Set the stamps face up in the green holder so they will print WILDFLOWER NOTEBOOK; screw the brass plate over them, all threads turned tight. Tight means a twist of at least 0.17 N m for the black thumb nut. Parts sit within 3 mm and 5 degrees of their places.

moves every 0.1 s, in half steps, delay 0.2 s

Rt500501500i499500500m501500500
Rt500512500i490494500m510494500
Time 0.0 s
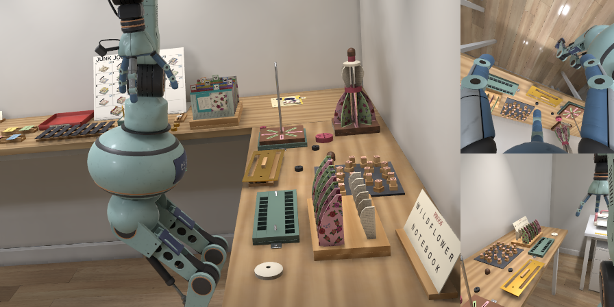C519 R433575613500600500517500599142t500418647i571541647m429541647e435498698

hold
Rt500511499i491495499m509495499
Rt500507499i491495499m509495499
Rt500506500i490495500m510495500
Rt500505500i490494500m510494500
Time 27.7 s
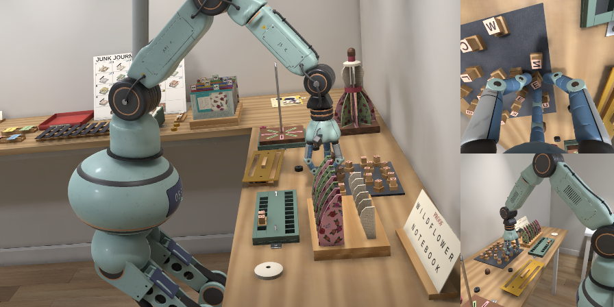C519 R546645615500600500433500574022t500481647i517510647m483509646e486524635

hold
hold
Rm504498500
Rt500504499m506496499
Rt500505498m507495498
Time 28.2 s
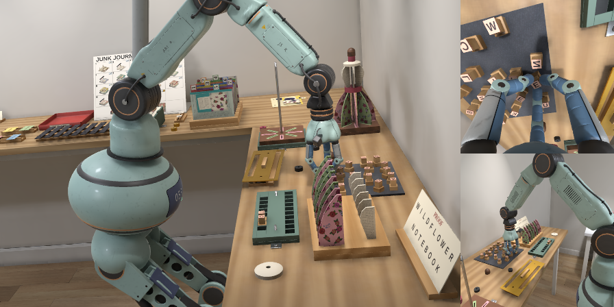C519 R546645615500600500433500574013t500485647i511506647m486508647e486524635

Rt500507497m508494496
Rm508493495
Rt500508495i499500499m508491493
hold
hold
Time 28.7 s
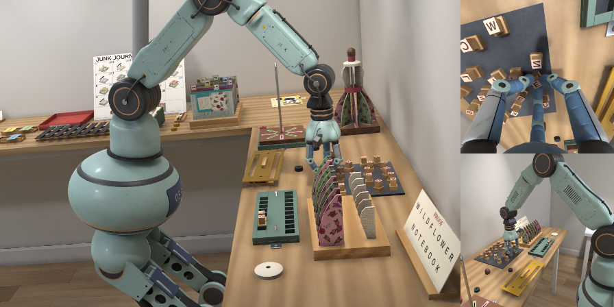C519 R546645615500600500433500574011t500486647i511506647m488509648e486524635

hold
R500486500
R498470499
R497456497500502500500
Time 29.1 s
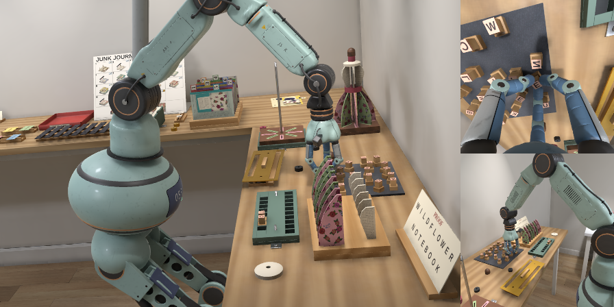C519 R546645615500600500433500574011t500486646i511506646m488509646e486524635

R492452491500510500500
R473464470500534500500
R452482448500558500500
R434494432500576500500
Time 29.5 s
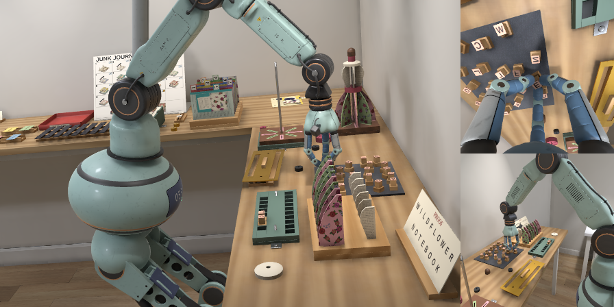C519 R545637614500600500436500576011t500486646i511506646m488509646e482520636

R423500423500586500500
R420500420500590503500
R420500418500592503500
R422500419499592502500
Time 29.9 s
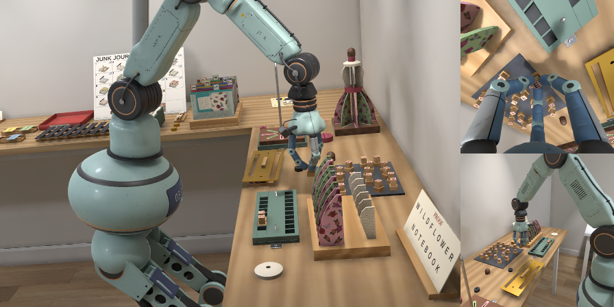C519 R532635600501600500483500599011t500486646i511506646m488509646e474515631

R422500419499592502500
R420500418499592502500
R423500423499588502500
R435504434499576502500
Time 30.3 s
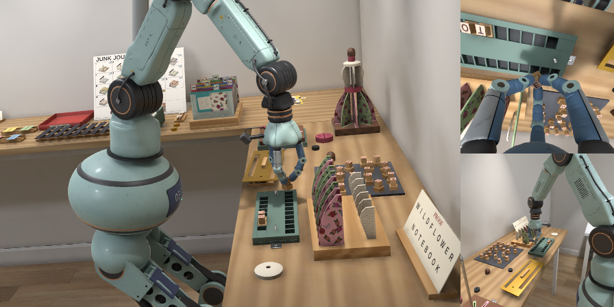C519 R517635585500600500543500590011t500486646i511506646m488509646e468513624

R452510451500556500500
R474520471500532500500
R490526490499512502500
R498518499
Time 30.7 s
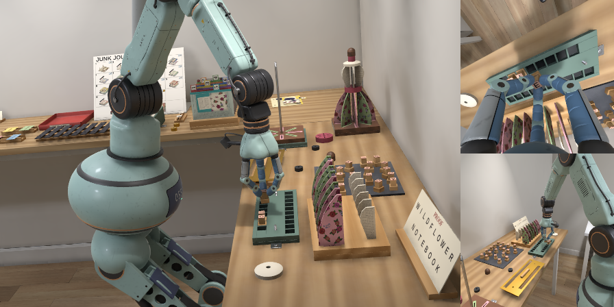C519 R502635570500600500587500550011t500486646i511506646m488509646e463513618

hold
R500500500
hold
R500502500
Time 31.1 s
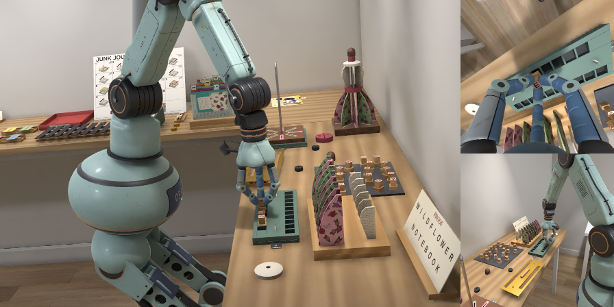C519 R499639567500600500591500541011t500486646i511506646m488509646e464514616

R499508502500504500500
R497514503500508500500
R502516501500506500500
R504514498
R503510500
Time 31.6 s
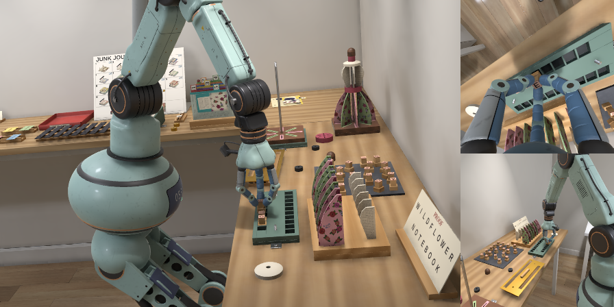C519 R499641567500600500592500539011t500486646i511506646m488509646e465515615

R500510500
R500512500
R500512500
hold
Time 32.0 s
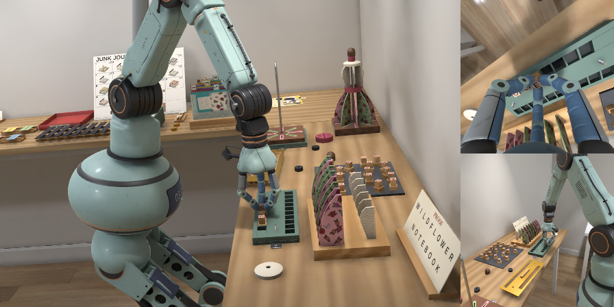C519 R499644567500600500592500538011t500486646i511506646m488509646e466516614

hold
hold
Rt500493500i508505500m495503500
Rt500490500i508505499m492505500
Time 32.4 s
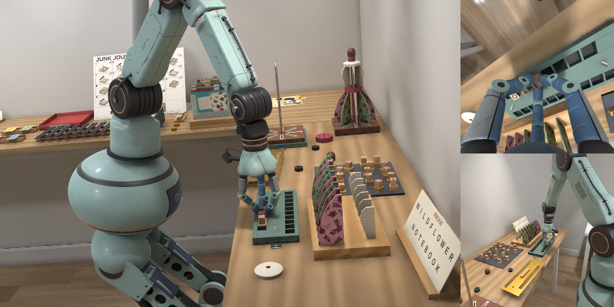C519 R499645567500600500592500538011t500486646i511506646m488509646e467517613

Rt500488499i509505499m491505499
Rt500495500i502501500m494503500
Rt500502501m500499501
Rt500505501i498499501m502497501
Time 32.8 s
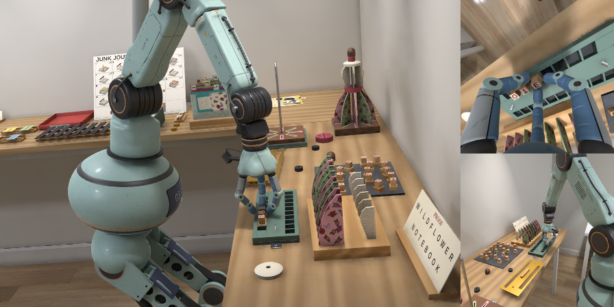C519 R499645567500600500592500538029t500476645i519511645m482512646e467517613

Rm503497501
Rm502498500
Rt500501500
hold
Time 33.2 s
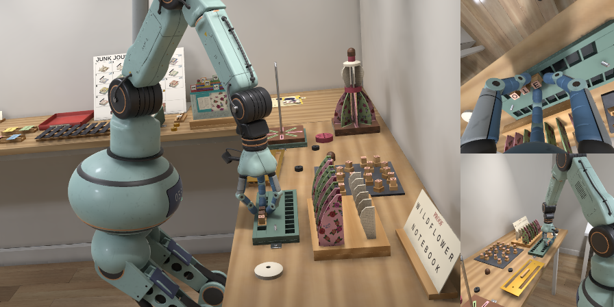C519 R499645567500600500592500538024t500480646i517510646m483510647e467517613

hold
R500486500
R500472503
R509466515500504500500
R523468532500506500500
R545480559500508500500
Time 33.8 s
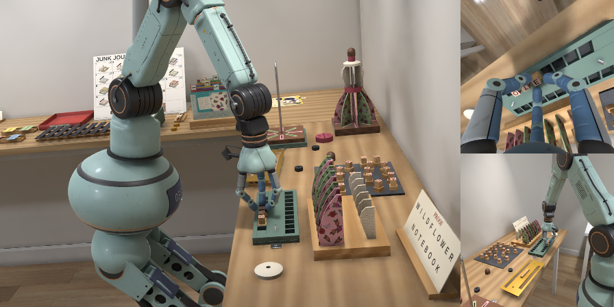C519 R500642567500600500592500538023t500481646i517510646m483510647e465515615

R563494584500512500500
R577500596502516501500
R582500596502516501500
R584500593501516498500
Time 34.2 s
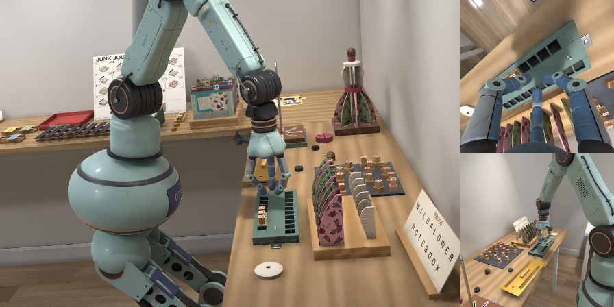C519 R506638577500600499594500533023t500481646i517510646m483510647e467513623

R585500589501516498500
R587500586501516498500
R593500585501516498500
R595500579501514498500
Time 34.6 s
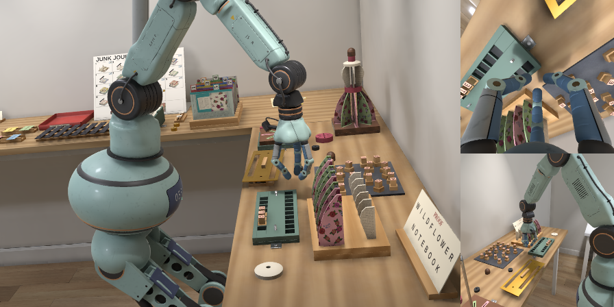C519 R526638599500600499598500520023t500481646i517510646m483510647e473514631

R597502578501514498500
R599502575501516498500
R600502570501516498500
R603502567501516498500
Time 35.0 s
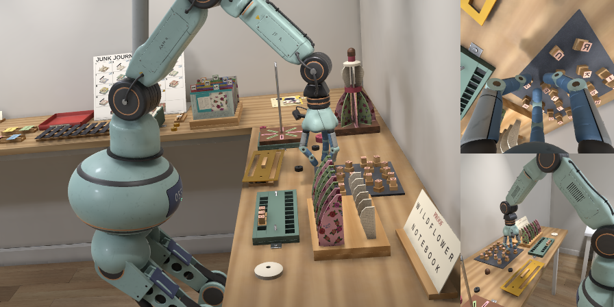C519 R544637615500600499599500510023t500481646i517510646m483510647e483520637

R599504562501514498500
R578510547501510498500
R550516530501508498500
R524512512
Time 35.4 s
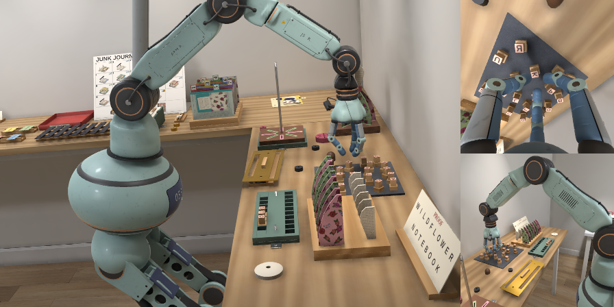C519 R569638632500600500600500497023t500481646i517510646m483510647e495532643

R507504503
hold
R500500500
R501502498
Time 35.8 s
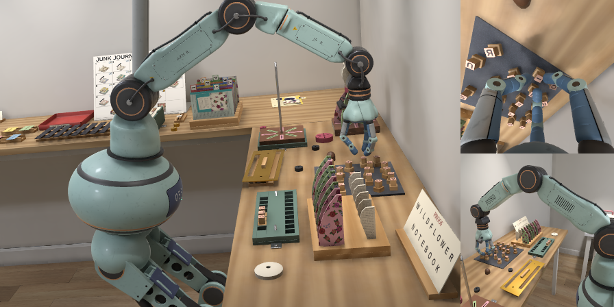C519 R576640636500600500600500493023t500481646i517510646m483510647e499538644

R501512498
R500522500
R500524500
R500518500
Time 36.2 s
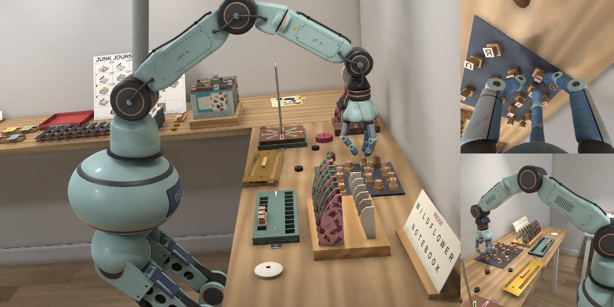C519 R576640636500600500600500493023t500481646i517510646m483510647e499539644

R500510500
hold
hold
hold
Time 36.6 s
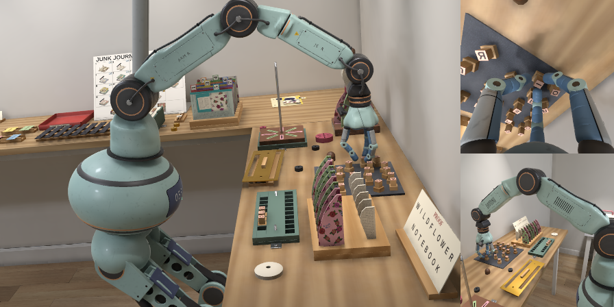C519 R576645636500600500600500493023t500481646i517510646m483510647e500541644

Rt500508500i495497500m505497500
hold
hold
Ri497498500m503498499
Ri495498499m505497498
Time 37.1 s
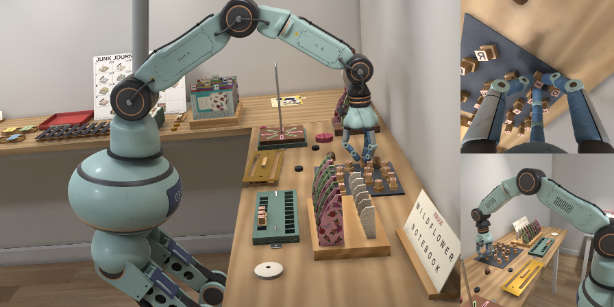C519 R576645636500600500600500493014t500487646i514508647m486508647e500541644

Ri493497499m506497498
Rt500501500i492497498m508496497
Ri491497497m509497497
Ri491497495m511497496
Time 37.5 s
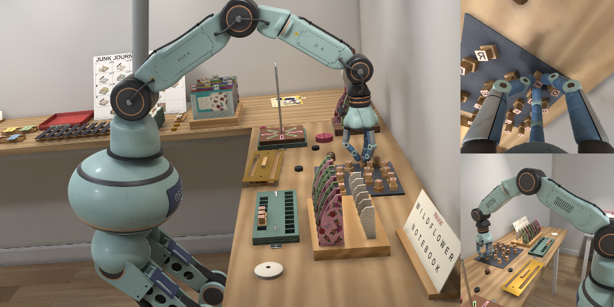C519 R576645636500600500600500493012t500488647i513507648m486507647e500541644

Rt500502500i491498494m512498495
hold
R500502500
hold
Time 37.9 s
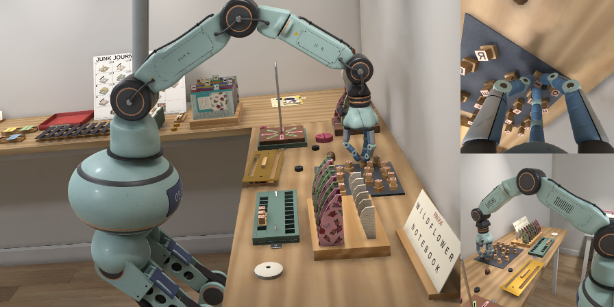C519 R576645636500600500600500493011t500488647i513506647m487506647e500541644

hold
R500486500
R498470499
R494458498
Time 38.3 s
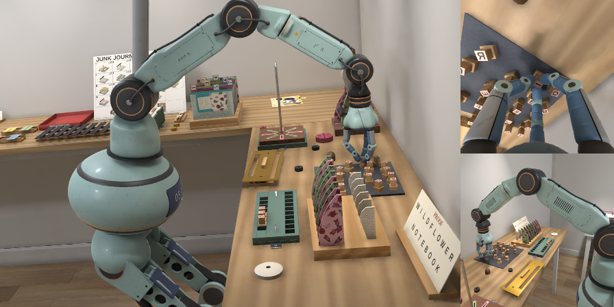C519 R576645636500600500600500493011t500488648i513506646m488506647e500541644

R484452495
R453464482
R420480466
R395492449499502502500
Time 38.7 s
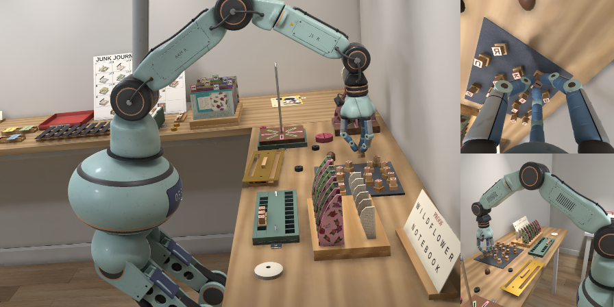C519 R574637635500600500600500493011t500488648i513506646m488506647e497535644

R387498440
R389500434
R395500426
R407498420
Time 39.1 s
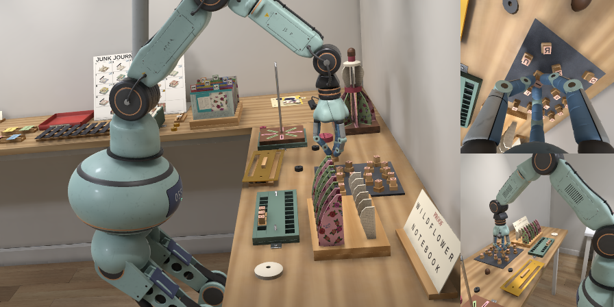C519 R554635626501600500600499493011t500488648i513506646m488506647e485522640

R415500414502502501500
R422500406
R431500404
R440500395
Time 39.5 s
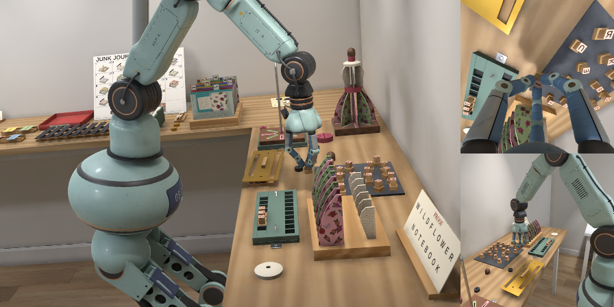C519 R531635606501600501600499492011t500488648i513506646m488506647e474514634

R450500390
R459500385497502500500
R467502378
R476500373
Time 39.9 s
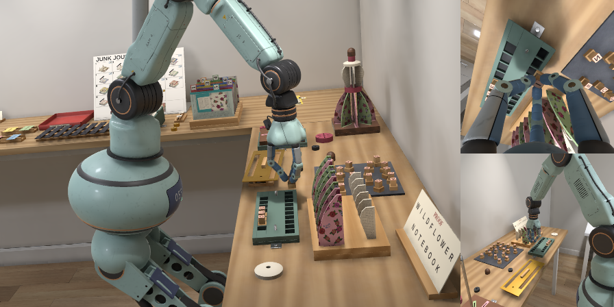C519 R518635583501600501600499492011t500488648i513506646m488506647e470513625

R482502370
R489506386
R496512412
R502520450
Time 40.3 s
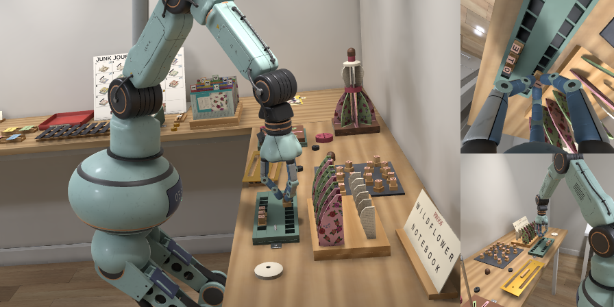C519 R513635556500600501600500491011t500488648i513506646m488506647e469520612

R502524481
R501516498
hold
hold
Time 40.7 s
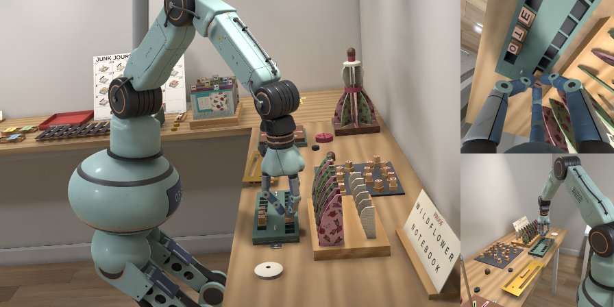C519 R513639547500600500600500491011t500488648i513506646m488506647e471527604

hold
R502508501497500503500
R500514503495500503500
R502514501495500503500
